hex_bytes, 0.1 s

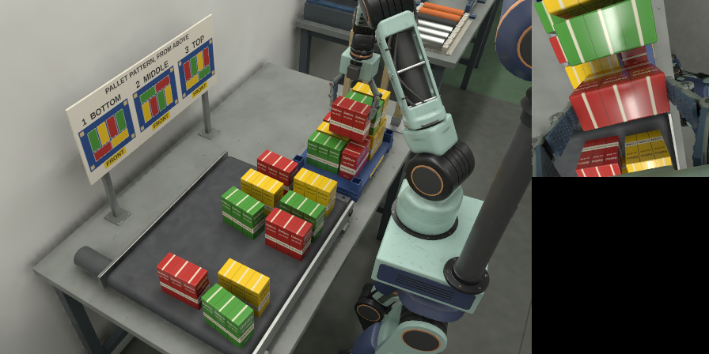R 263 871 1219, -1 100 0, 86 1 -52, 114. Base. Camera 1065, 0 69 73, 100 0 0

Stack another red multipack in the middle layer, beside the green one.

80A808804800800800472800800800
